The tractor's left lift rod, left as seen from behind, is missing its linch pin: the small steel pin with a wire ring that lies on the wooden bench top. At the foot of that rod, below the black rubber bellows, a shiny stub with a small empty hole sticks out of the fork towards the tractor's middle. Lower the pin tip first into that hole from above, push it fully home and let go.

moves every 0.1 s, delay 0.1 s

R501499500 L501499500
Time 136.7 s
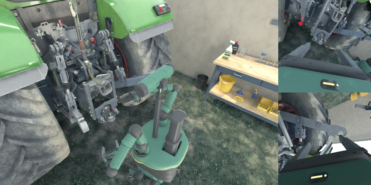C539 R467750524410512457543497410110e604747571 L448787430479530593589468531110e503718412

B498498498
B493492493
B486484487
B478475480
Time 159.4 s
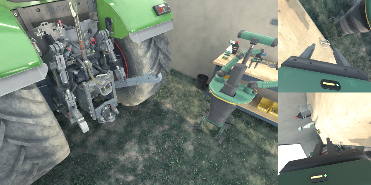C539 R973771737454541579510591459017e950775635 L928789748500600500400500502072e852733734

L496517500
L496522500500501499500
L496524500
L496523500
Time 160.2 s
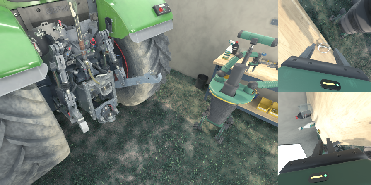C539 R973771737454541579510591459017e950775635 L926805748500600500400500503072e849731735

L498507499
L499504500
hold
hold
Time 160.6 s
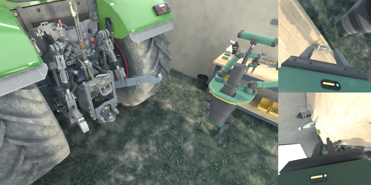C539 R973771737454541579510591459017e950775635 L926808748500600500400500503072e849731735

L499499500500500499460
L499499499500500499460
L498498499500500500460
L498498500500500500460
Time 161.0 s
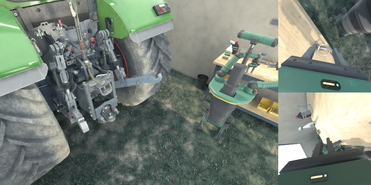C539 R973771737454541579510591459017e950775635 L927809748501600500400501503057e849731735

L499498500500500500490
L499498500500500500490
L499499500500500500490
hold
hold
L498498500
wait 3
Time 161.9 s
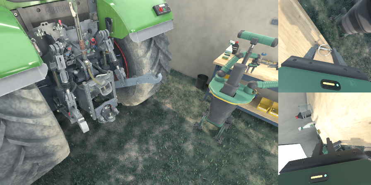C539 R973771737454541579510591459017e950775635 L926809748500600500400500503056e849731735

R498498501499501501500 L499496501
R497498503498502504500 L500492502
R495498505496503507500 L501487504
R493498508495504510500 L502483505500502499500
R492498510493506513500 L502481508501504498500
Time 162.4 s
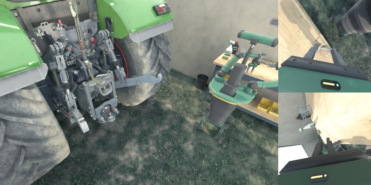C539 R972771738454540579502589455017e950774636 L927805749500600500400500503056e849732736

R491498511492507515500 L503481510502507497500
R490497512492507515500e501499505 L503484511502510496500
R490497512492507516500 L503488512503513494500
R491498512491507516500 L503490513503514493500
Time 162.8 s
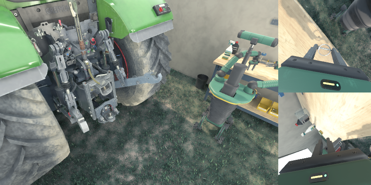C539 R969771743453539579481583447017e950773637 L929799753504600502401504513056e849731736

R491498512491507516500 L503490513504515493500
R491497512492507515500 L503491512504515493500
R491497512492506515500 L503491512504515493500
R491497512491506516500 L503491512505515494500
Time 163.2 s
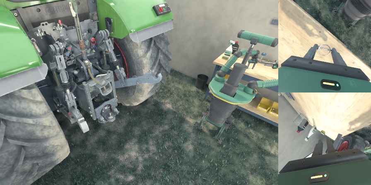C539 R965771748452538579455566440017e950770639 L931795759516599505408513537056e843728738

R491497512491507516500 L503491512506516494500
R491498512491507515500e500498506 L503490512506515494500
R491498512491507515500 L503490512506515494500
R491498512491506515500 L504490512506515494500
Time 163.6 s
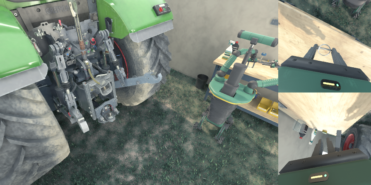C539 R962770754450537578436545438017e950768642 L933792764526596508420517558056e839725738

R491498512492506515500 L504492513507515494500
R491497512492507516500 L503491513507515494500
R491497512491507516500 L503490512508514494500
R491497512491506515500 L503490512508514494500
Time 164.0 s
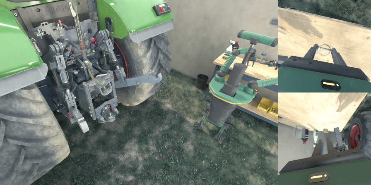C539 R959770759449535579422521440017e949765644 L935789770536593511436516575056e835724739

R491497512491506515500 L503490512509514495500
R491498512491506516500 L503490512509514495500
R491498512491506516500e499499509 L503490512509513495500e492500507
R491498511490506515500e499499509 L503491512509513495500e492500507
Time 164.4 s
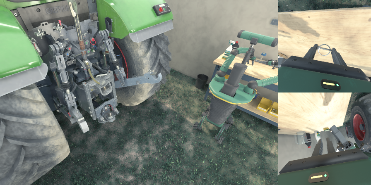C539 R956770764448534578416494446017e948764648 L937785775545588514454509588056e831723740

R491497512490506515500 L503491513509514495500
R491497512491506515500 L503490512510514495500
R491498512491506515500 L503490512511513495500
R490497512491506515500 L503490512511512495500
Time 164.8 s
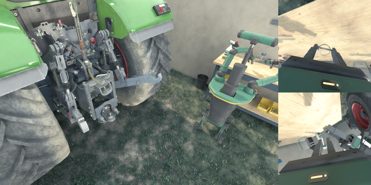C539 R953769769447533578416471455017e948762651 L939782779553583515471501596056e829722742

R491497512490506516500 L503490512511512495500
R491498512490506516500 L502490512511512495500
R491498512491505515500 L502490512511511495500
R492498510492505513500 L502491511510510496500
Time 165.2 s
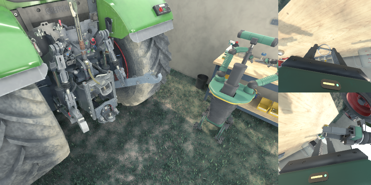C539 R950769774446532578423444470017e947760656 L941778785562576519490484598056e825721743

R493497509493505511500 L502492508508508497500
R495498506495503508500 L501494505505506498500
R496498504497502505500 L500496503503504498500
R497498502498501503500
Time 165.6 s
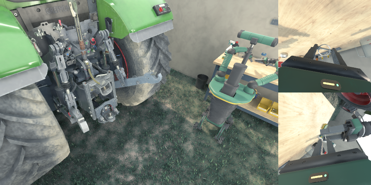C539 R947769778445531578431430479017e946758658 L942776788567571519500474597056e823722745

hold
hold
hold
R496500502500501499500e501503500
